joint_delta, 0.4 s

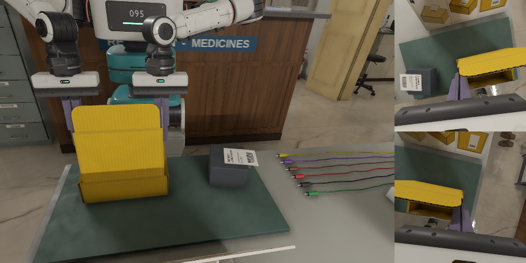R joints 116 19 -127 82 -66 63 45, 556 -120 981, 14 1 -99, 13 -99 1, 2. L joints 104 21 -107 84 -83 77 61, 541 89 981, 14 1 -99, 0 -100 -1, 2. Torso joints 393. Base. Camera 1079 102 1329, -84 12 -53, 11 99 5

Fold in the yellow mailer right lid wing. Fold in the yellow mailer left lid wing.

R522556486705254403800498 L527530445689331424760498
